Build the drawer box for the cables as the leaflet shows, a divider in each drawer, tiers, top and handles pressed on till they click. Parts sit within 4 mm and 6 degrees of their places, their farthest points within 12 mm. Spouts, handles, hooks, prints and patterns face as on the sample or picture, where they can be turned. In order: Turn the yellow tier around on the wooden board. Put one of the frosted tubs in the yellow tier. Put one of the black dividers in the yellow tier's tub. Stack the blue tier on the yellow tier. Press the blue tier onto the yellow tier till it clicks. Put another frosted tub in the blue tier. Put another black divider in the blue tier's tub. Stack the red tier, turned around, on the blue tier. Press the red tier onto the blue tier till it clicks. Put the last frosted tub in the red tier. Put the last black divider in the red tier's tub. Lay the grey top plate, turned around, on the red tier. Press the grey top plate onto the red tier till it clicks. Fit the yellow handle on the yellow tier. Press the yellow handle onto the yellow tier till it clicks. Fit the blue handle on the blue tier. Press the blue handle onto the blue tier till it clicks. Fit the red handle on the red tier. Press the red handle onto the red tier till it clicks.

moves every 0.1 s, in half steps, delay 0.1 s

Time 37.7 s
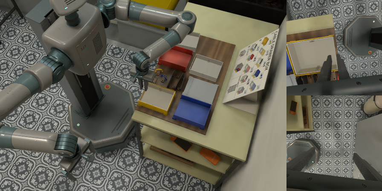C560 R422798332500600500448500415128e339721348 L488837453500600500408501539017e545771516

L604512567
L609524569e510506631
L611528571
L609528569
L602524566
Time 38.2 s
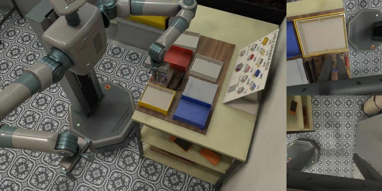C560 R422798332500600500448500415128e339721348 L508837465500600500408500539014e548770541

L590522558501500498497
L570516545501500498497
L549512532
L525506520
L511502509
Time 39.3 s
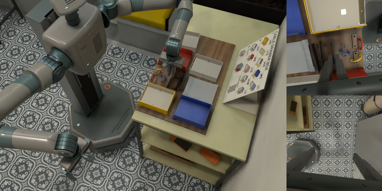C560 R422798332500600500448500415128e339721348 L527844477500600500408500539011e546773560

L502544501
L500542503
L500534503
L499526502
L499518502
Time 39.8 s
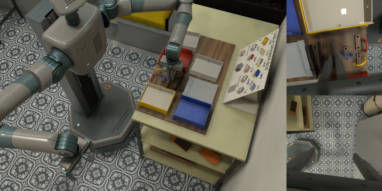C560 R422798332500600500448500415128e339721348 L527851477500600501408500539011e545777559

L499508502
hold
L499498502499500502489
hold
hold
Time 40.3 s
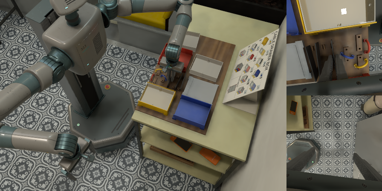C560 R422798332500600500448500415128e339721348 L527854477500600500408500539011e545779559

hold
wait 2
L500486503
L500468503
L500436503e504460498
L497408500
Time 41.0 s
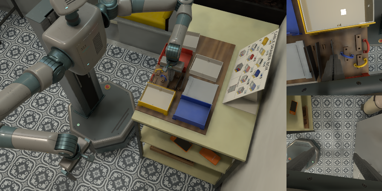C560 R422798332500600500448500415128e339721348 L527852477500600500408500539002e545778560

L486390482
L471394461
L450424430
L436460404
L423488387e506490356
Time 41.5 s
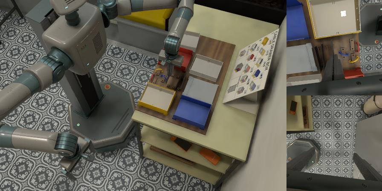C560 R422798332500600500448500415128e339721348 L523833472500600500408500539002e547767553

L420500382
L422508389498500499500
L430518404
L453528435
L475532465
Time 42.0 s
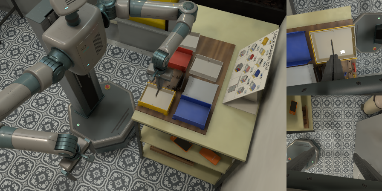C560 R422798332500600500448500415128e339721348 L507833447500600501408500539002e546768520

L489524488
hold
L499504502
L499500502
hold
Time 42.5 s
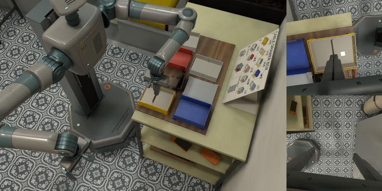C560 R422798332500600500448500415128e339721348 L505837444500600500408500539002e545770518

hold
L500506503
L500514503
L500520503
L500522503
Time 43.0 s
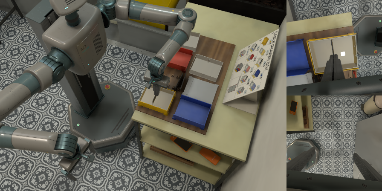C560 R422798332500600500448500415128e339721348 L505839443500600500408500539002e545771518

L500524503
L500528503
L500532503
L499538502
L499540502
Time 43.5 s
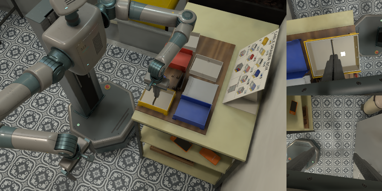C560 R422798332500600500448500415128e339721348 L505845444500600500408500539002e545775518

L499538502
L500530503
L500524503
hold
hold
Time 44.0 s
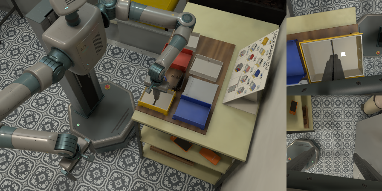C560 R422798332500600500448500415128e339721348 L505850443500600500408500539002e545778519

hold
hold
L500504503
L500502503499500502515
L500500503
hold
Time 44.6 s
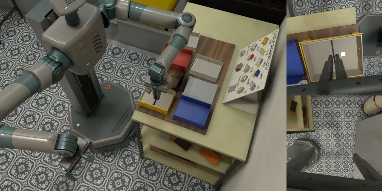C560 R422798332500600500448500415128e339721348 L505851443500600500408500539017e545778519

hold
L497494503
L497486503
L499472502
L500444503
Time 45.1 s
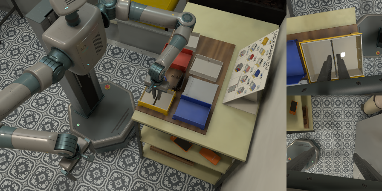C560 R422798332500600500448500415128e339721348 L505849444500600499408500539017e545778519

L506422500
L529416488
L559426475
L591454463e499466492
L610478453e498478485
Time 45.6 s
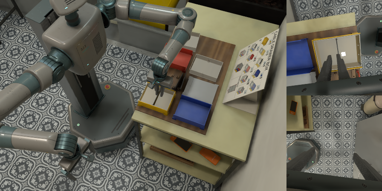C560 R422798332500600500448500415128e339721348 L510836441500600499408500539017e545770519

L620496448
L621502447
L624504447500500497500
L624506447500500497503
L624506447
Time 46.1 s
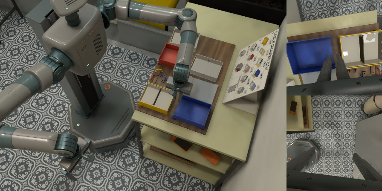C560 R422798332500600500448500415128e338722348 L535835430499600500408499539019e545768515

L624508447
L624506447
L623506448
L616506450
L603506455
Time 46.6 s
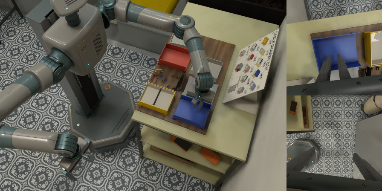C560 R422798332500600500448500415128e338722349 L560836418499600500408498539020e541768503

L580504466
L554502478
L530500490
hold
hold
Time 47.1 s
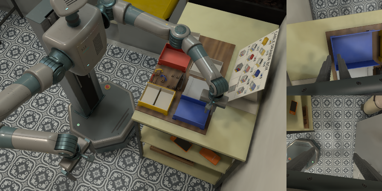C560 R422798332500600500448500415128e338722349 L574837412499600500408499539020e534768487

hold
hold
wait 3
L496498505
hold
hold
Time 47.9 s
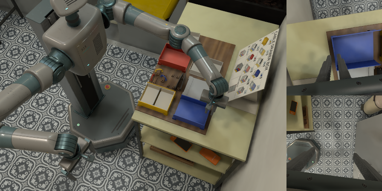C560 R422798332500600500448500415128e338722349 L574837412500600500408500539020e534768488

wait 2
L497508503
L497520503
L499534502
L500542503
L500546503
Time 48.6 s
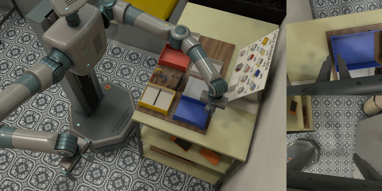C560 R422798332500600500448500415128e338722349 L574841412500600500408500539020e533771487

L497546503
L497540503
L497532503
hold
L497510503
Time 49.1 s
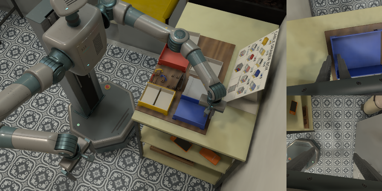C560 R422798332500600500448500415128e338722349 L574849412500600500408500539020e533775487

hold
L499500504500500500480
L499498504
hold
hold
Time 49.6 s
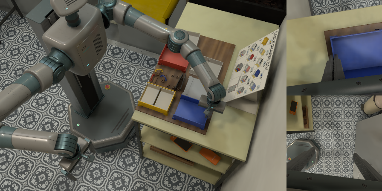C560 R422798332500600500448500415128e338722349 L574850412500600500408500539002e533775487

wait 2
L497486503
L497472503
L499444502
L496418505
L489394509
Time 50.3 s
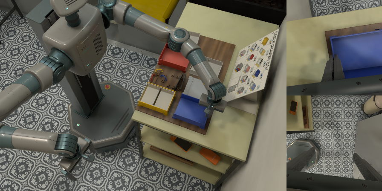C560 R422798332500600500448500415128e338722349 L574846412500600500408500539002e533774487

L477388514
L451412529
L422446541
L401476552
L389492560
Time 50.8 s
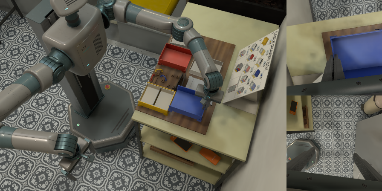C560 R422798332500600500448500415128e338722349 L566828416501600500408501539002e538764496

L381496563
L378498563
L376500562500500503500
L376500562
L385508559
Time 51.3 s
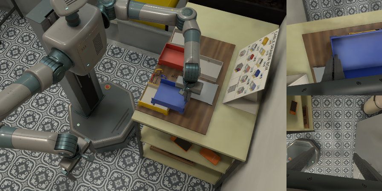C560 R422798332500600500448500415128e338722349 L542828428501600499408501539002e544764512

L399518552
L427528537
L456532523
L481526513
hold
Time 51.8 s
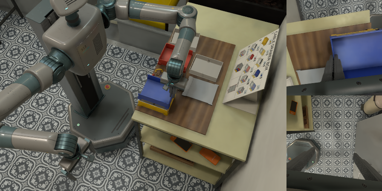C560 R422798332500600500448500415128e338722348 L526832436500600500408501539002e545766519

hold
hold
hold
L497504497
L497510495
L495514493
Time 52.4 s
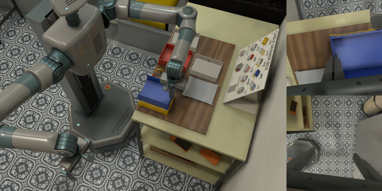C560 R422798332500600500448500415128e338722348 L525834436500600500408500539002e546768519

L497516495
L497514497
L499514502
L499510502
L500508503
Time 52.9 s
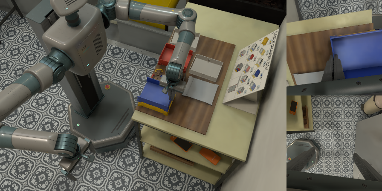C560 R422798332500600500448500415128e338722348 L525837435500600500408500539002e545770518

hold
hold
hold
L499500502500500500515
hold
hold
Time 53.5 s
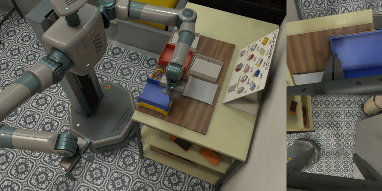C560 R422798332500600500448500415128e338722348 L525838435500600500408500539010e545770518

hold
L499492504
L499480504
L500456503
L499426502e501454496
L481418510e500446500
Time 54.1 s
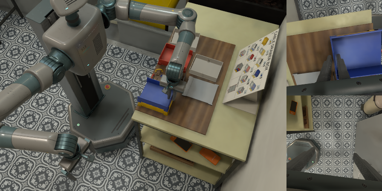C560 R422798332500600500448500415128e338722348 L525836435500600500408500539017e545769518

L448434523
L416470538500500500497
L395502547
L404532546500500500495
L429558536
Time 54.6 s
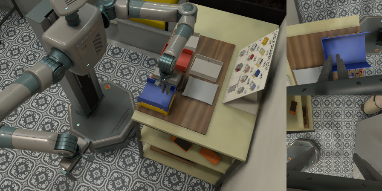C560 R422798332500600500448500415128e338722348 L514825439501600500408501539014e545762518

L459572520502500501492
L481578510
L493570505
L497556503499500502500
L499540504
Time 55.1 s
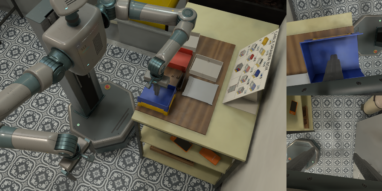C560 R422798332500600500448500415128e339722348 L505840443500600500408500539000e545772518

L500528503
L500522503
L499526502
L499530502
L499534502
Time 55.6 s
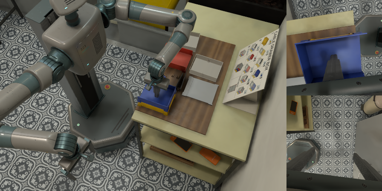C560 R421798332500600500448500415128e339722348 L505843443500600499408501539000e545774518

L500536503
hold
hold
L500524503
L499510504
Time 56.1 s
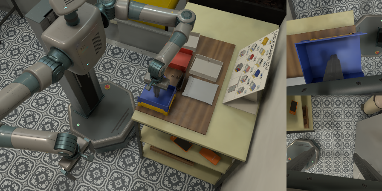C560 R421798332500600500448500415128e339721348 L505843443501600500408501539000e545774518

L499478502
L499442502
L499400502
L502376510e502418504
L520392531
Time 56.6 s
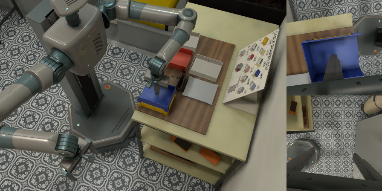C560 R422798332500600500448500415128e339722348 L505834443500600500408500539000e545770518

L545426555500502500510
L569470579500502500507
L584500592
L589520599500500500505
L587526601500500500506
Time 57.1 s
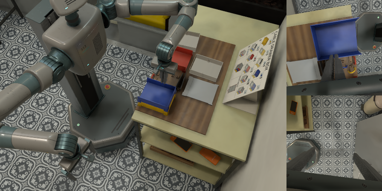C560 R422798332500600500448500415128e339721348 L518824458500600499408500540008e548762538

L587528601
L587528601501502498500e489514618
L590530600
L590530600501502498505
L590530600
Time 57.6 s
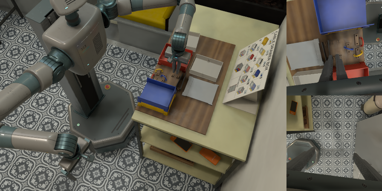C560 R422798332500600500448500415128e338722348 L535829476500600499409500540016e546765558

L589530602500502500500
L589528602
L590528600500502500505
L583526594e473504567
L573526583
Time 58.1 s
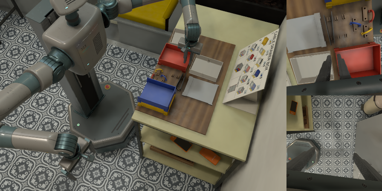C560 R422798332500600500448500415128e338722348 L554836496499600499409500542020e541769579

L552524562
L532524539
L515518519
hold
hold
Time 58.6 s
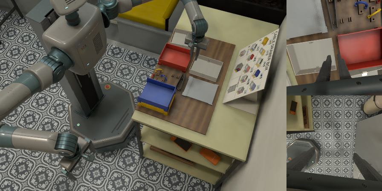C560 R422798332500600500448500415128e339721348 L563841506500600499409500542020e537770587

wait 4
L498498499
hold
L498498499
hold
hold
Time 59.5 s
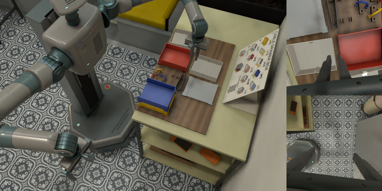C560 R422798332500600500448500415128e339721348 L563841506500600500409500542020e537770587

L499508502
L499520502
L499534502
L497544500
L499546502
L499546502
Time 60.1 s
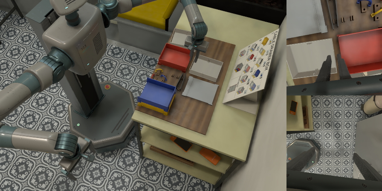C560 R422798332500600500448500415128e339721348 L563847506500600500409500542020e537773587

L499540502
L499532502
L499520502
hold
hold
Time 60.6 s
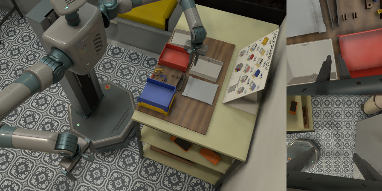C560 R422798332500600500448500415128e339721348 L563854506500600500409500542020e537775586

L499500502501500498480
hold
hold
L499498502
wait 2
L499486502
